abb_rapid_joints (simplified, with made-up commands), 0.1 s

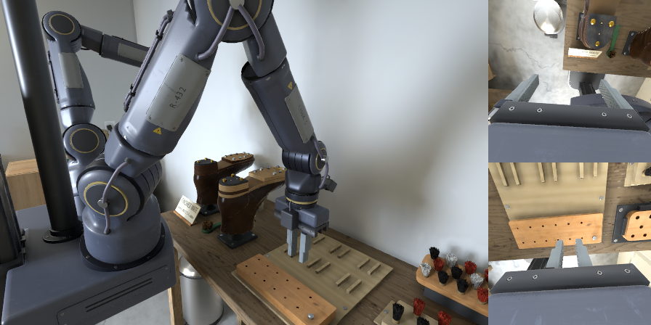R joints 41 23 19 117 -41 40 8, 363 -360 126, 0 0 -100, -1 -100 0, 21. L joints -6 1 -1 107 -21 75 11, 363 257 341, 0 0 -100, 0 -100 0, 110. Torso joints 580. Base. Camera -43 -671 473, 61 75 -27, 78 -63 0
T_ROB_R: MoveAbsJ [40.6,23.1,18.5,116.8,-41.2,40.3,8.3], v10, fine, tool0;
T_ROB_R: g_MoveTo 21.5;
T_ROB_L: MoveAbsJ [-6.4,1.0,-0.9,106.5,-20.6,75.4,11.2], v10, fine, tool0;
T_ROB_L: g_MoveTo 110.0;
Set_torso [580.2];
Set_base [0.0,0.0,0.0];

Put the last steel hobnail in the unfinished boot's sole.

T_ROB_R: MoveAbsJ [46.8,25.1,15.8,116.2,-42.6,35.7,1.7], v400, fine, tool0;
Set_base [-0.2,-0.1,0.0];
